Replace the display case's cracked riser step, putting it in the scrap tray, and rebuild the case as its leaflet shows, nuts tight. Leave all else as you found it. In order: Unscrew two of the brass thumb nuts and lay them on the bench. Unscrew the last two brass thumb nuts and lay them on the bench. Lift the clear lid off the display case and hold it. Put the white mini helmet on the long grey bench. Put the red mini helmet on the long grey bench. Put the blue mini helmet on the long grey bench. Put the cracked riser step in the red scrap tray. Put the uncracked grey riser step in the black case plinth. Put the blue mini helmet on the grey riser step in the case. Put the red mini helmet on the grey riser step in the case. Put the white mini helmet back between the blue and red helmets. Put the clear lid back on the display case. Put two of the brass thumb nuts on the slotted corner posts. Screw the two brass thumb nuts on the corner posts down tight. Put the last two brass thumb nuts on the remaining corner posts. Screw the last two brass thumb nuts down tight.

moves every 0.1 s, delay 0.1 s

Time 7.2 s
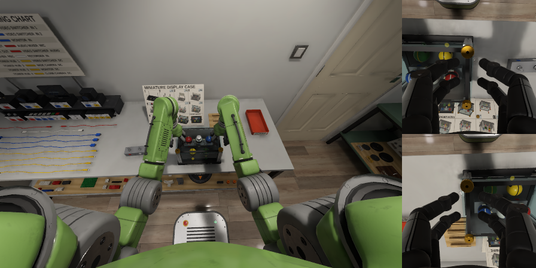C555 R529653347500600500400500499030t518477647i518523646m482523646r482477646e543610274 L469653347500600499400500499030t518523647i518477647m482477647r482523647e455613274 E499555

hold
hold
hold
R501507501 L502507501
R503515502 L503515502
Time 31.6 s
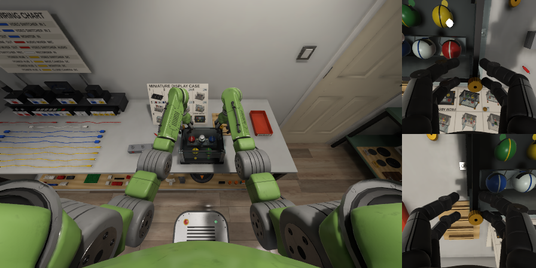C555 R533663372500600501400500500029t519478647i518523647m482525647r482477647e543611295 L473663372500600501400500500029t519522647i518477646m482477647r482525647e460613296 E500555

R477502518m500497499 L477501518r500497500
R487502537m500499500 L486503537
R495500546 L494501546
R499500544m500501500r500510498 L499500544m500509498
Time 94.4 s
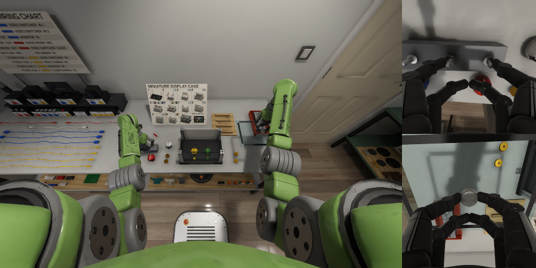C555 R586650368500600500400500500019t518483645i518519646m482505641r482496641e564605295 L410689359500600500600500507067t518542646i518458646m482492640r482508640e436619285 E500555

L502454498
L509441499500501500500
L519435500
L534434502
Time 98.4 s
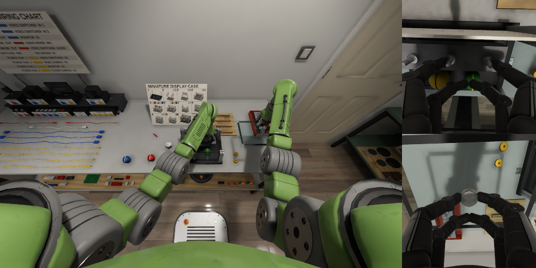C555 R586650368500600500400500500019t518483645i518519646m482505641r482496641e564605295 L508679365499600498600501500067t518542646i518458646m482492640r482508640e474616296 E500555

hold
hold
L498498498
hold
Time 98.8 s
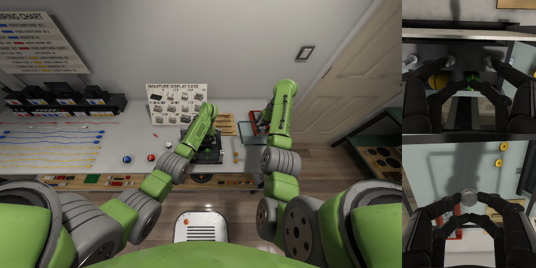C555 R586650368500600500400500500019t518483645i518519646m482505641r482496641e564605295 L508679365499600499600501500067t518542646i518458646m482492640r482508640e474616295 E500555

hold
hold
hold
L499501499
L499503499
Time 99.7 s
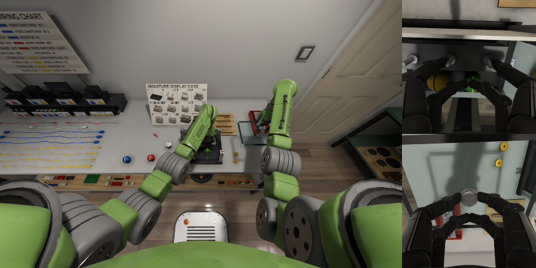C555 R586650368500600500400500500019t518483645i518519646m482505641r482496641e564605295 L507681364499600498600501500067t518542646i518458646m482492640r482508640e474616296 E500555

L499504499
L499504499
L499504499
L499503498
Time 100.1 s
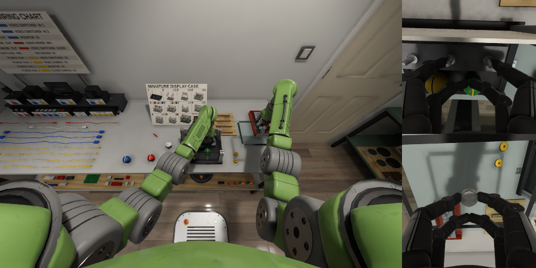C555 R586650368500600500400500500019t518483645i518519646m482505641r482496641e564605295 L508684365499600498600501500067t518542646i518458646m482492640r482508640e474617296 E500555

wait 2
L498501498t500489499i500516498
Lt500499500i500500501
Lt500501500i500499500m500499500r500501500
Lt500501500i500499500m500498500r500502500
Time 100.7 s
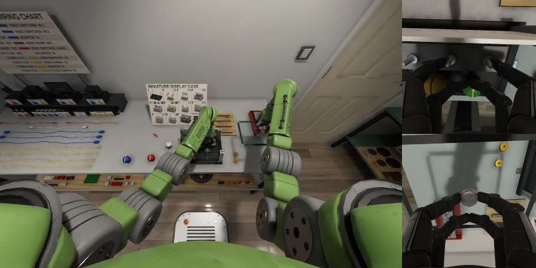C555 R586650368500600500400500500019t518483645i518519646m482505641r482496641e564605295 L508684365499600499600501500070t518543646i518457647m482492640r482508640e474617296 E500555

Lt500502500i500499500m500497501r500503501
L499498499t500502500i500498500m500496501r500504501
L499493499t500508500i500492500m500483504r500517504
L499486499t500511500i500490500m500471505r500529505
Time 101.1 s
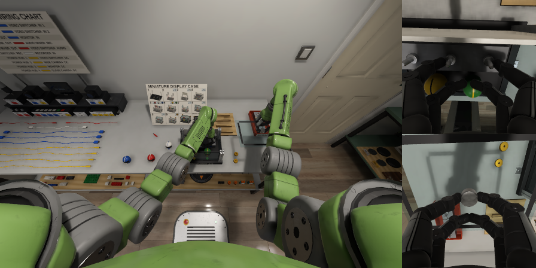C555 R586650368500600500400500500019t518483645i518519646m482505641r482496641e564605295 L507684364499600498600501500075t518546646i518455647m482488641r482512641e474617296 E500555

L499471498t500507500i500493499m500469504r500531504
L499457499t500501500i500498500m500478502r500523502
L499447499t500497501i500502500m500488501
L497445499499499500500t500495500i500504500m500494500
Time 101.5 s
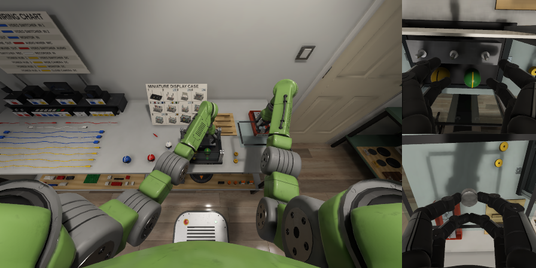C555 R586650368500600500400500500019t518483645i518519646m482505641r482496641e564605295 L507671364499600499600501500091t518554646i518447647m482456646r482544647e474612295 E500555

L492455498499495500500t500495500i500504500
L485469496499490499500i500503500r500502500
L472485494499481498500r500501500
L459493492499472498500
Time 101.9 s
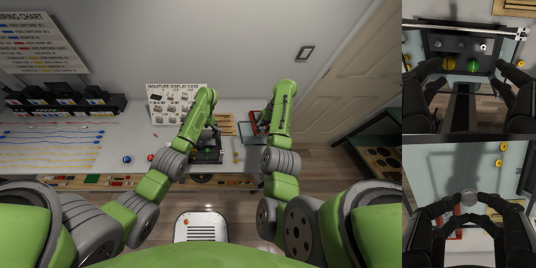C555 R586650368499600500400499500019t518483645i518519646m482505641r482496641e564605295 L503655364500600499599500510081t518549646i518451647m482452646r482547647e471608294 E500555

L445499489498463497500
L437499488498457496500
L433500487497454496500
L431500487496453496500e469507485
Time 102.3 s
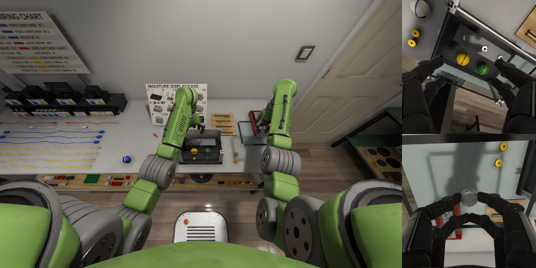C555 R586650368499600500400499500019t518483645i518519646m482505641r482496641e564605295 L481654360507600499580495560081t518548646i518452647m482452646r482548647e458614287 E500555

L431500487495452495500
L431500487494452495500
L431501487493453496500
L431500488492453496500
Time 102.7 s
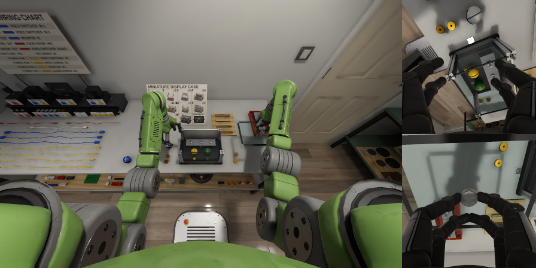C555 R586651368499600500400499500019t518483645i518519646m482505641r482496641e564605295 L454655355515599500523497597081t518548646i518452647m482452646r482548647e447617282 E500555

L431500488491453496500
L430500487490453495500
L431500487490453495500
L431501487489454496500
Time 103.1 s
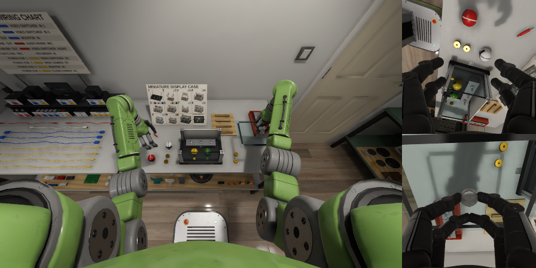C555 R586651368500600500400500500019t518483645i518519646m482505641r482496641e564605295 L426655351523597500458510590081t518548646i518452647m482452646r482548647e435617281 E500555

L432508487488455496500
L433518487487455496500
L437534488488458496500
L443548489488462496500
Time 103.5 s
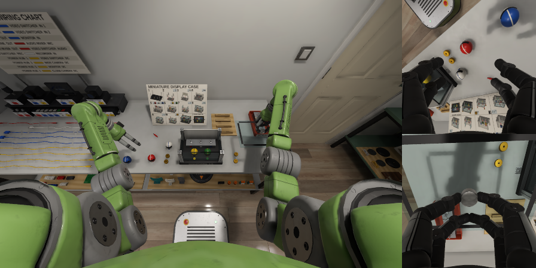C555 R586651368500600500400500500019t518483645i518519646m482505641r482496641e564605295 L398661346530595500414527543081t518548646i518452647m482452646r482548647e421618285 E500555

L455554490490470497500
L468550493494478499500
L482537496497487501500
L493523497499494502500
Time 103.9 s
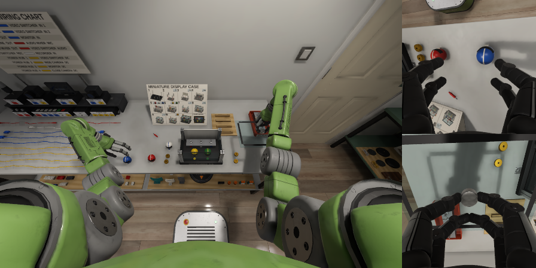C555 R586651368500600500400500500019t518483645i518519646m482505641r482496641e565605295 L381682342536593500407536502081t518548646i518452647m482452646r482548647e412624286 E500555

L499510499
hold
L501499499501500501500
hold
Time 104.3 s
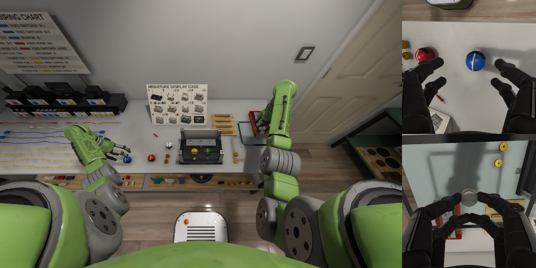C555 R586651368500600500400500500019t518483645i518519646m482505641r482496641e564605295 L380686343534594500406534499081t518548646i518452647m482452646r482548647e411624286 E500555

hold
L501499499500500500500
L501499499
L502504499500501500500t500495500i500506500m500506500r500494500e500506502
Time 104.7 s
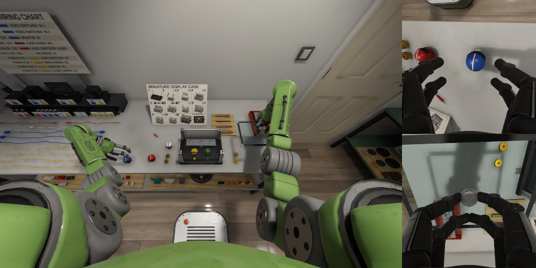C555 R586651368500600500400500500019t518483645i518519646m482505641r482496641e565605295 L380686343534594501406534499081t518548646i518452647m482452646r482548647e412625286 E500555

L503513499500502500500t500489500i500511500m500512500r500489500
L504522499t500489500i500512500m500512500r500488500
L502526500500501500500t500495500i500505500m500505500r500495500
L501525499t500496500i500505500m500504500r500495500
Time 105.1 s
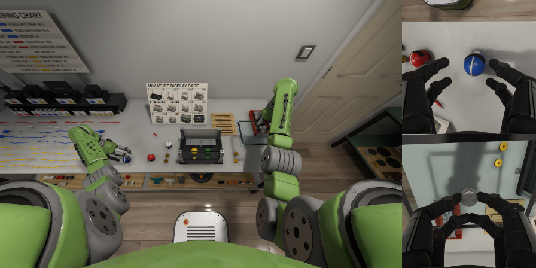C555 R586649368500600500400500500019t518483645i518519646m482505641r482496641e564604295 L381693343535594499406535501059t518537647i518462647m482463646r482537647e412625287 E500555

L500517499i500505500m500505500r500495500
L500509498t500491499i500513498m500513498r500487498
Lt500499500i500502500m500502500r500498500
Li500498500m500497500r500503500
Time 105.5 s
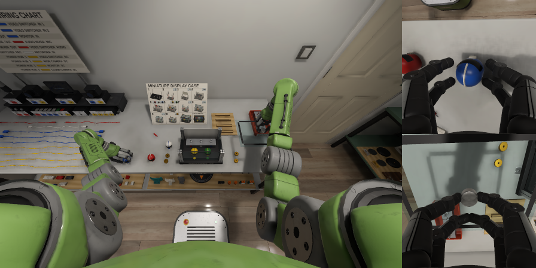C555 R586649368500600500400500500019t518483645i518519646m482505641r482496641e565604295 L381698343535594499406535501045t518531646i518471646m482471646r482528646e411625287 E500555

L500499499t500503501
hold
hold
Lt500494500i500506501m500505501r500494501
Lt500489499i500511500m500511500r500488500
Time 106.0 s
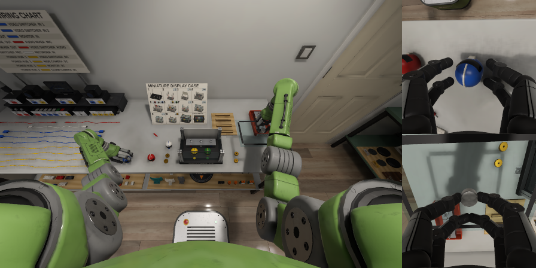C555 R586649368500600500400500500019t518483645i518519646m482505641r482496641e565604295 L381698343534594499406534501051t518534647i518467646m482466646r482534646e411625287 E500555

Lt500487499i500512500m500511500r500488500
Lt500488500i500513500m500512500r500488500
Lt500490500i500510500m500511500r500490500
Lt500498499i500506498m500505499r500495498
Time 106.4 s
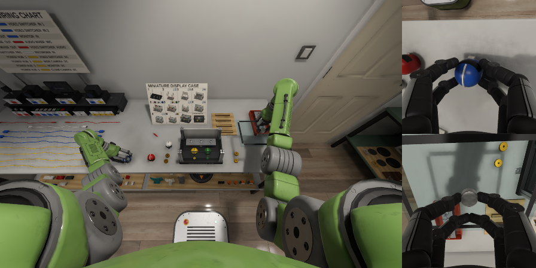C555 R586649368500600500400500500019t518483645i518519646m482505641r482496641e565604295 L381698343534594499406534501029t518522647i518477648m482477647r482522647e411625287 E500555

Lt500494496i500514494m500512495r500488495
Lt500489495i500521491m500519492r500481492
Lt500492497i500513495m500512496r500487495
Lm500510496
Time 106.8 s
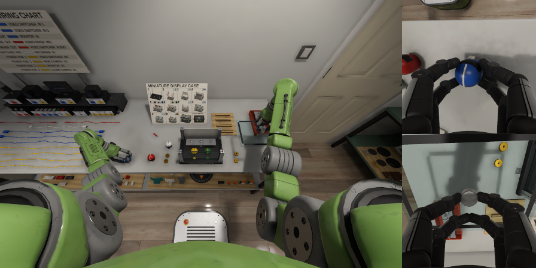C555 R586649368500600500400500500019t518483645i518519646m482505641r482496641e565604295 L381698343534594499406534501027t519522646i518479646m482479646r482522647e411625287 E500555

hold
hold
L501494499
L501486499
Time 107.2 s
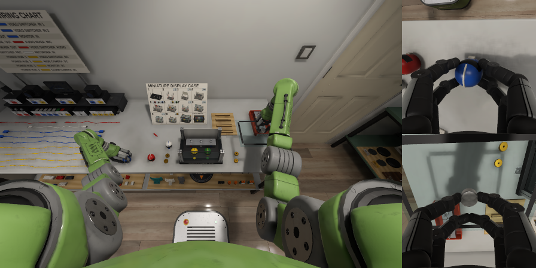C555 R586649368500600500400500500019t518483645i518519646m482505641r482496641e565604295 L381698343534594499406534501028t519522646i518478646m482478646r482522646e411625287 E500555

L501472499
L504458499t500491497i500513495m500511496r500486495
L512445501m500511497
L521439502t500490496i500515495m500513496r500484494
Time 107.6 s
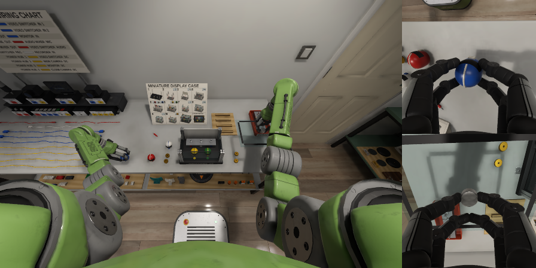C555 R586649368500600500400500500019t518483645i518519646m482505641r482496641e565604295 L382685343534594500406534501028t519522646i518478646m482478646r482522646e414625286 E500555

L527445504t500488496i500517494m500515495r500482493
L531454506i500518494m500516495r500481493
L534460506
L544463508
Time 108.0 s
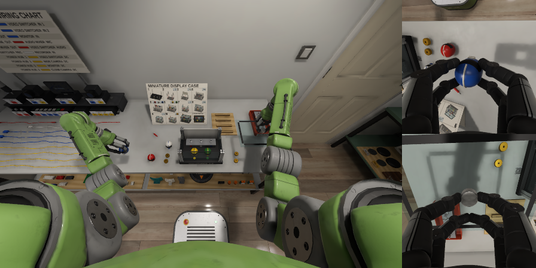C555 R586649368500600500400500500019t518483645i518519646m482505641r482496641e564604296 L393664345533594500406533501027t519521646i518478646m482478646r482521646e420617285 E500555

L557467510
L565478511
L567489511
L567496512
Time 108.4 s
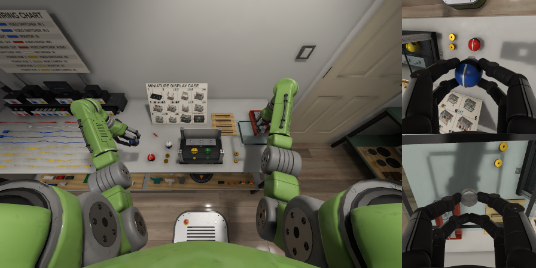C555 R586649368500600500400500500019t518483645i518519646m482505641r482496641e564604296 L415653350533594500406533501027t519521646i518478646m482478646r482521646e432612283 E500555

L567499512
L566500512
L566500512
L566499512
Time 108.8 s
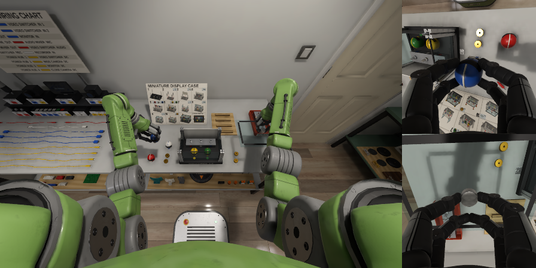C555 R586649368500600500400500500019t518483645i518519646m482505641r482496641e564604295 L443653355533594499406533501027t519521646i518478646m482478646r482521646e441618284 E500555

L566499511
L566499511
L567498511
L566498512
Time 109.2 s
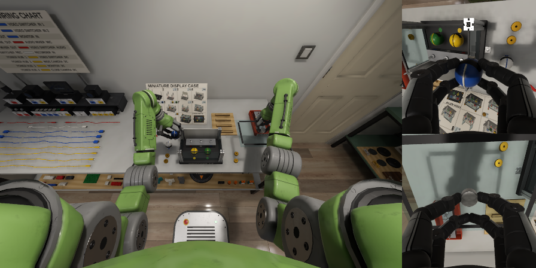C555 R586649368500600500400500500019t518483645i518519646m482505641r482496641e564604295 L470653360534594499406534501027t519521646i518478646m482478646r482521646e451623290 E500555

L565499512
L564499512501499499500
L562498511
L555499509
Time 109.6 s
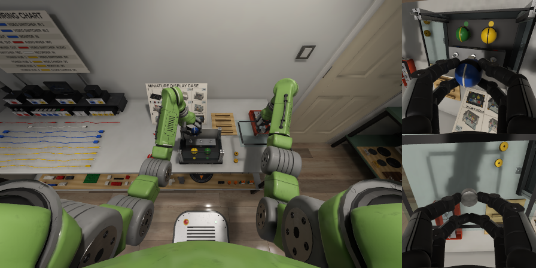C555 R586649368500600500400500500019t518483645i518519646m482505641r482496641e564604295 L497653365534594499406534500027t519521646i518478646m482478646r482521646e462623297 E500555

L545501507
L531511505
L518524502
L507536500
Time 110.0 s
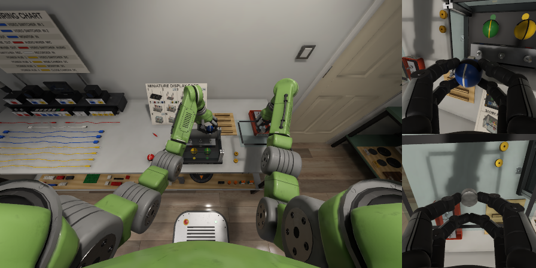C555 R586649368500600500400500500019t518483645i518519646m482505641r482496641e564604295 L514656369534594499406534500027t519521646i518478646m482478646r482521646e469622299 E500555

L502542500
L499537499
L498526499
L498513499
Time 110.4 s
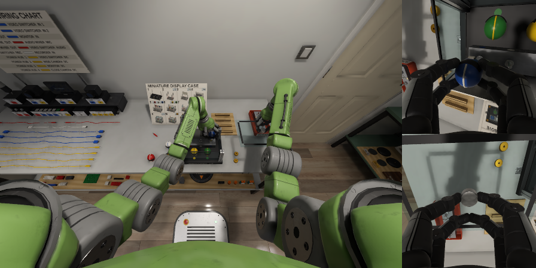C555 R586649368500600500400500500019t518483645i518519646m482505641r482496641e564604295 L516672369534594499406534500027t519521646i518478646m482478646r482521646e468625297 E500555

hold
hold
hold
L498501499
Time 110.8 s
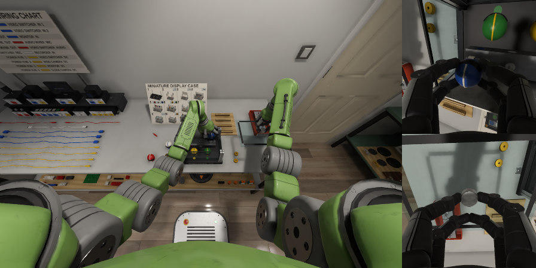C555 R586649368500600500400500500019t518483645i518519646m482505641r482496641e564604295 L516674369534594500406534500027t519521646i518478646m482478646r482521646e468626297 E500555

L497504499500501500500
L497508499
L498511499
L499511498t499488495i501518494m501516495r501481493
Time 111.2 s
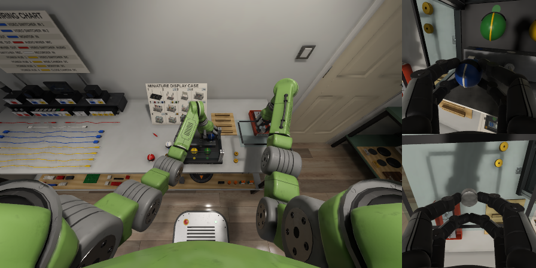C555 R586649368500600500400500500019t518483645i518519646m482505641r482496641e564604295 L515677369534594499406534501027t519521646i518478646m482478646r482521646e468626297 E500555

L499510498i501518494m501516495r501481493
L499508498i501518494m501516495r501481493
L499505499i501518494m501516495r501482493
Li501518494m501516495r501482493
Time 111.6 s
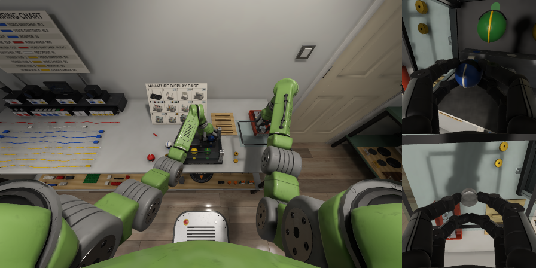C555 R586649368500600500400500500019t518483645i518519646m482505641r482496641e564604295 L515681369534594499406534501027t518521646i518478646m482478646r482521646e468627296 E500555

Li501518494m501516495r501482493
Li501518494m501516494r501482493
Li501518494m501517494r501482493
Lt500491497i501514496m501513496r501486495
Lt500497499i500505499m500504499r500495499
Lt500501500i500499500m500499500r500501500
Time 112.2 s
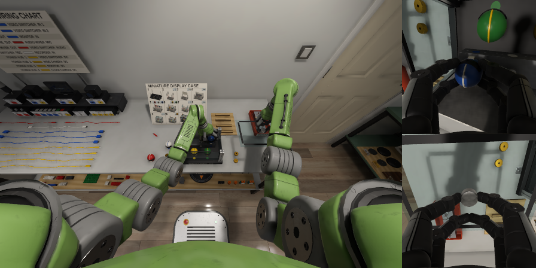C555 R586649368500600500400500500019t518483645i518519646m482505641r482496641e564604295 L515681369534594499406534501028t519522646i518477646m482477646r482522646e468627296 E500555

Lt500501500i500499500m500499500r500501500
Lt500502500i500499500m500498500r500502500
Rt500535480 L499493498t500502500i500498500m500498500r500502500
L499485498t500505500i500495500m500495500r500506500
L499468499t500505500i500495500
